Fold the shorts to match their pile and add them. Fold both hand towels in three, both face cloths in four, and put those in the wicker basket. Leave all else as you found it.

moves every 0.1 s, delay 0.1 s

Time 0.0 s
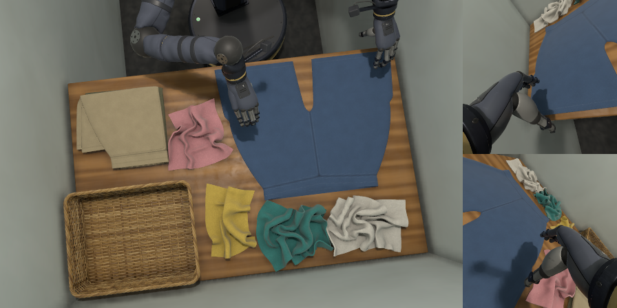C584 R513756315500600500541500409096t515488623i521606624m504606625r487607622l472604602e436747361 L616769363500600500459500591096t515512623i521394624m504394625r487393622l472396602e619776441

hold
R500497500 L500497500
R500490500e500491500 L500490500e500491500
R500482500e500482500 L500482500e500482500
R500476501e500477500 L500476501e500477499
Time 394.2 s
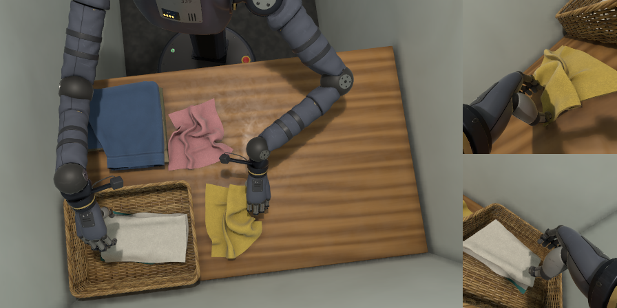C584 R418742222507598481512480403057t515511625i521583625m504583625r487584622l472585610e388739320 L519786241500597476498524597057t517489624i521417625m504417625r487416621l473414609e580743329

R538501509 L516502505
R538502510501498501500 L516502505t497503500
R538502510501498501500 L516503505
R537502510501498501500 L516503506t497503500
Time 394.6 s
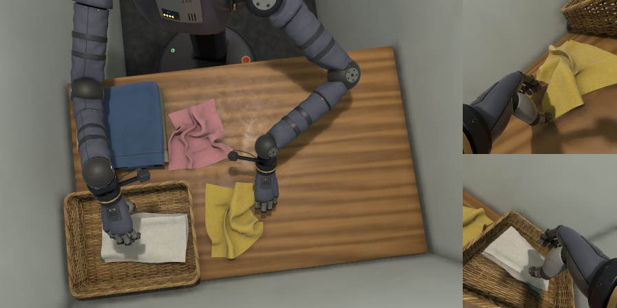C584 R434743226506598482515481403058t515511625i521583625m504583625r487584622l472585610e395741319 L525786243500597476498524597057t516489624i521417625m504417625r487416621l473414609e584741333

R537502511501498501500 L516502506
R537502511501498501500 L516502506t497504500
R538503511502498501500 L515502507
R537505511502498501500e514495496 L516502507
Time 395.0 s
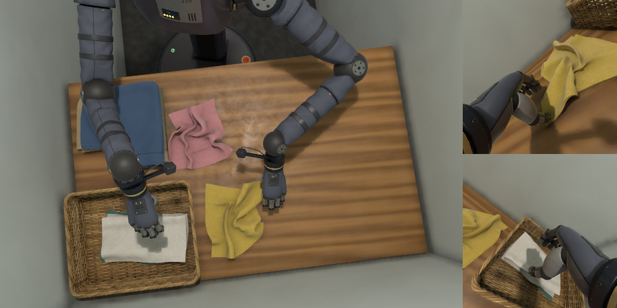C584 R450744230505599484518483403058t515511625i521583625m504583625r487584622l472585610e403742318 L531786245500597476498524597058t515489624i521417625m504417625r487416621l473414609e588738337

R537506511502499501500e506490495 L516502507
R536507511502499501500e503487495 L515503507e510488509
R536508511502498501500e505487495 L515503507e509488510
R536509511502498500500e506486495 L516502508
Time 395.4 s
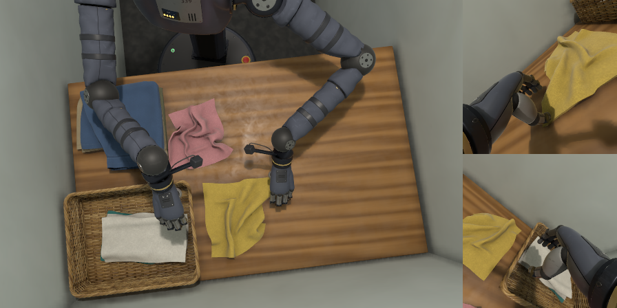C584 R466746235503599487521486403058t515511625i521583625m504583625r487584622l472585610e407738316 L537786248500597476498524597058t514490624i521417625m504417625r487416621l473414609e592734341

R536510512502498500500e507486495 L516502508t499503500
R533510512502498501500e508485495 L515503508
R527509510e507487496 L512502506
R520506507501499500500e505489497 L509502505
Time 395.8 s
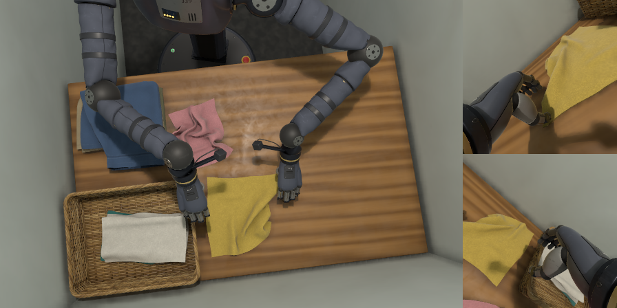C584 R481751241502599489523489403058t515511625i521583625m504583625r487584622l472585610e411732314 L543786251500597476498524597058t515489624i521417625m504417625r487416621l473414609e596730345

R510503503e503493498
hold
hold
hold
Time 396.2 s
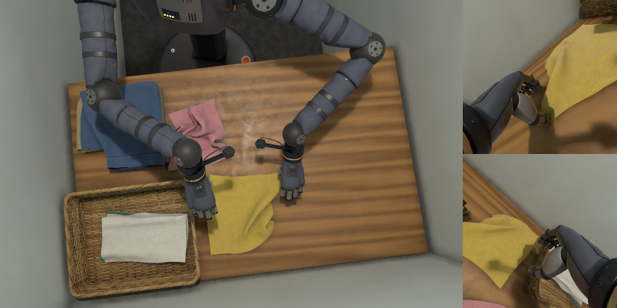C584 R485752242502599490524490403058t515511625i521583625m504583625r487584622l472585610e412729313 L545786252500597476498524597058t515490624i521417625m504417625r487416621l473414609e597728347

L501497501
L501491500
L501486495502500499500
R500500500 L499484489505499497500t501499500
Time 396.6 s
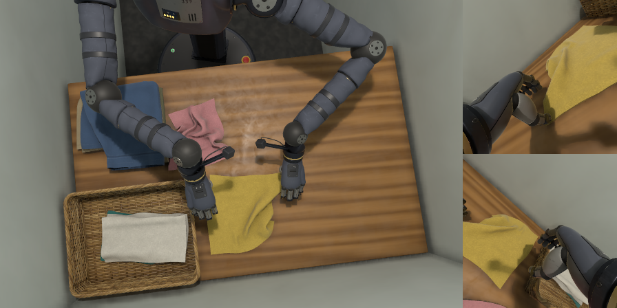C584 R485752242502599490524490403058t515511625i521583625m504583625r487584622l472585610e412729313 L545784252500597476498524597060t514492624i521417625m504417625r487416621l473414609e597728347

L493489479509497496500t501498500
L488495470511497495500
L485498465512497495500
L485499464512497494500
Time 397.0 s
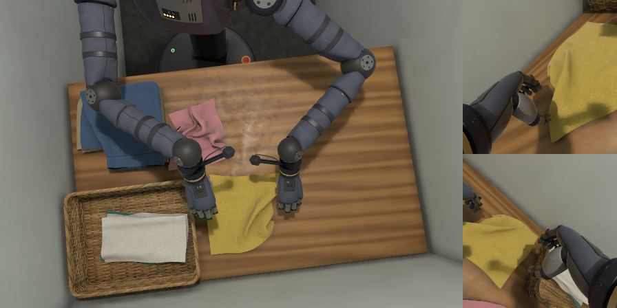C584 R485752242502599490524490403058t515511625i521583625m504583625r487584622l472585610e412729313 L542780242507599490495510599059t515491624i521417625m504417625r487416621l473414609e591731337

L484499465511497494500
L485499467511497494500
L490501476510497495500
L494504487508498496500
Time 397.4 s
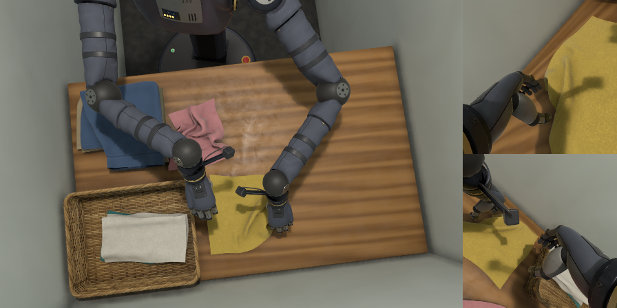C584 R485752242502599490524490403058t515511625i521583625m504583625r487584622l472585610e412729313 L536780228515599508491493599059t515490624i521417625m504417625r487416621l473414609e574735318

L498508495504499498500
L500510499501500499500
L501511500
L500511500e501501501
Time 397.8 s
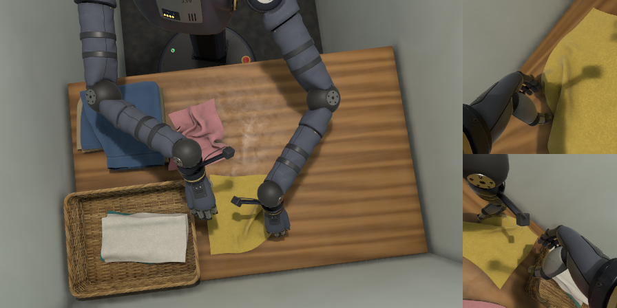C584 R485752242502599490524490403058t515511625i521583625m504583625r487584622l472585610e412729313 L536784226518597514490487599059t515490624i521417625m504417625r487416621l473414609e567735313

L500509500
L500506500
L500503501
hold
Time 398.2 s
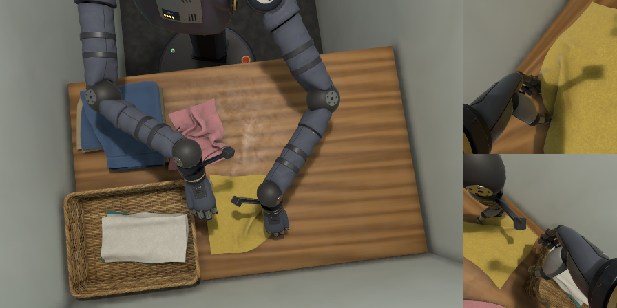C584 R485752242502599490524490403058t515511625i521583625m504583625r487584622l472585610e412729313 L535787226518597514490488599059t515490624i521417625m504417625r487416621l473414609e567736313

hold
hold
L503501498
L506501495
L509501492
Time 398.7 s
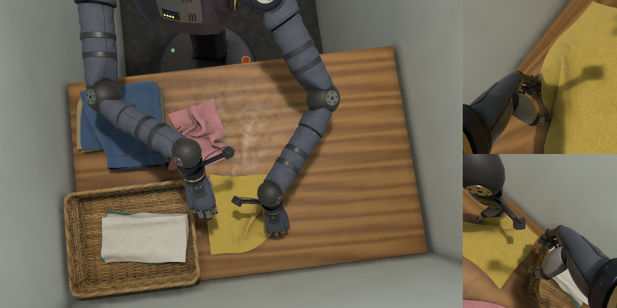C584 R485752242502599490524490403058t515511625i521583625m504583625r487584622l472585610e412729313 L536787226518597514490488599059t515490624i521417625m504417625r487416621l473414609e567736313

L511501489
L512501488
L512501488i500498500
L511501487
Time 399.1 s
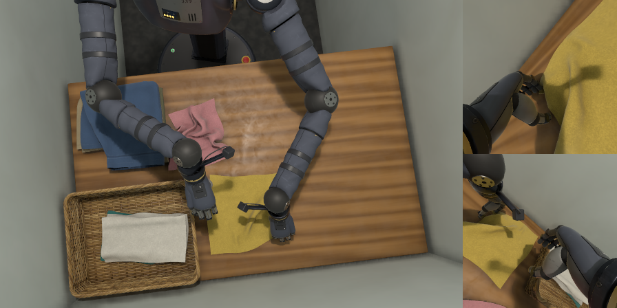C584 R485752242502599490524490403058t515511625i521583625m504583625r487584622l472585610e412729313 L541787221517597514490488599058t515490624i521418625m504417625r487416621l473414609e565735312

L511501487
L510501486i501497501
L509501486
L509501485
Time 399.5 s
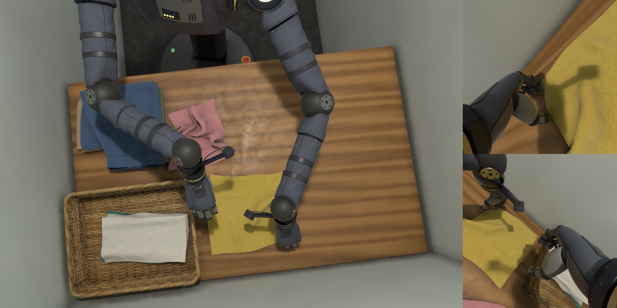C584 R485752242502599490524490403058t515511625i521583625m504583625r487584622l472585610e412729313 L545787215517598514490488599058t515490624i521418626m504417625r487416621l473414609e562734309

L509502485i500497500
L509502485
L508502486
L506502488i500496500
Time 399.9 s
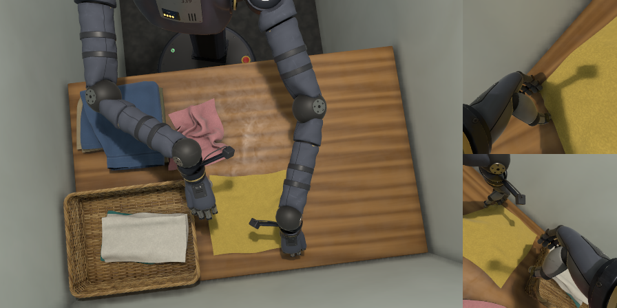C584 R485752242502599490524490403058t515511625i521583625m504583625r487584622l472585610e412729313 L549787209517597514490488599058t515490624i521418626m504417625r487416621l473414609e556732305

L504502491
L503502495
L501502498
Li500496499
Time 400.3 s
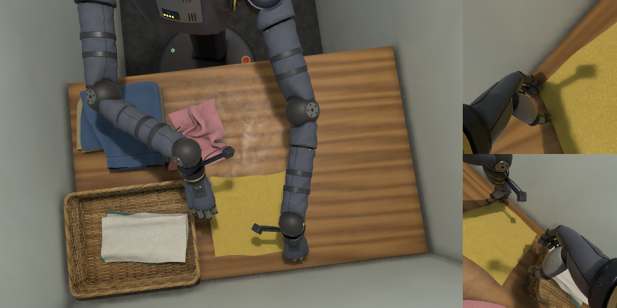C584 R485752242502599490524490403058t515511625i521583625m504583625r487584622l472585610e412729313 L550787206517598514490488599059t515490624i521417626m504417625r487416621l473414609e551730302

hold
hold
L500496500i500497500
L500490501i500497500m500499500r500499500l500499500
L500484502498500502500
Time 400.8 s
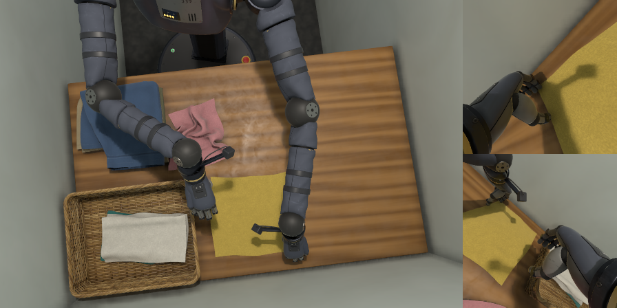C584 R485752242502599490524490403058t515511625i521583625m504583625r487584622l472585610e412729313 L550787206518597514490488599060t515490624i521415625m504417625r487416621l473414609e551730302

L500482505496501504500t500501500i500500501m500498500r500498500l500498500
L501484513495503506500i500502501
L501486519494503507500t500502500i500501500m500498500r500498500l500498500
L500489523494503507500e539504526
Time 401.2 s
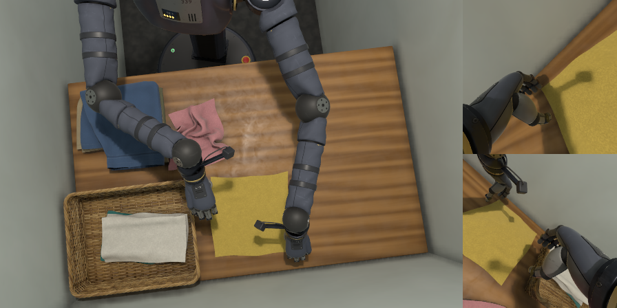C584 R485752242503599490524490403058t515511625i521583625m504583625r487584622l472585610e412729313 L550780208513599509492492599062t515491624i521413626m504415625r487415621l472412609e560730307

L499490524495503506500t501502500i500499500m500498500r500498500l500499500
L498491524496502505500
L498491523496502505500t500502500i500499500l500499500
L499493519497502505500t500501500
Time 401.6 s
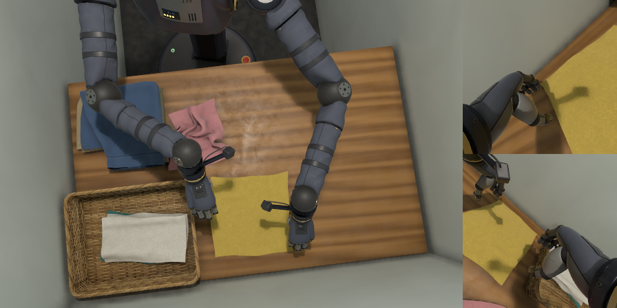C584 R485752242502599490524490403058t515511625i521583625m504583625r487584622l472585610e412729313 L550776218505600500496500600065t515493624i521413625m504413625r487413621l472411609e575732318

L500495513
L500498507
L499499502500500501500
hold
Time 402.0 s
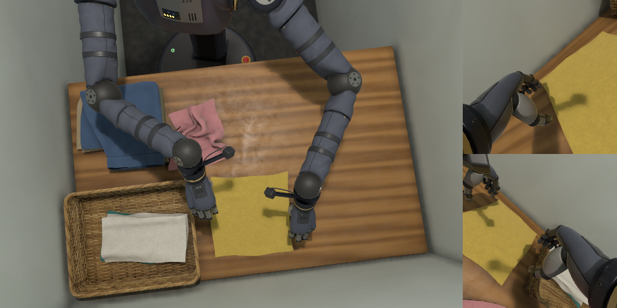C584 R485752242502599490524490403058t515511625i521583625m504583625r487584622l472585610e412729313 L550773224501600497498503600066t515493624i521413625m504413625r487412621l472411609e581732323

hold
B500500501
B500500511
B500500528
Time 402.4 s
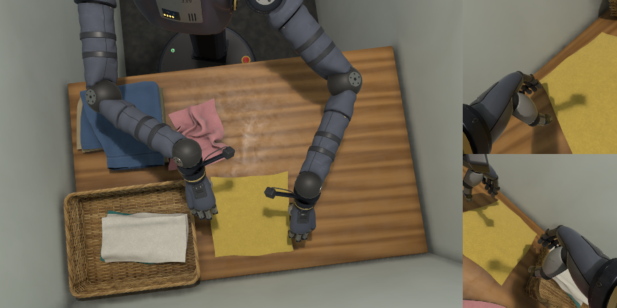C584 R485752242502599490524490403058t515511625i521583625m504583625r487584622l472585610e412729313 L550773224500600497498503600066t515493624i521413625m504413625r487412621l472411609e581732324

R502500501 L502500501 B500500541
L504500501 B500500542
L502500501 B500500530
hold
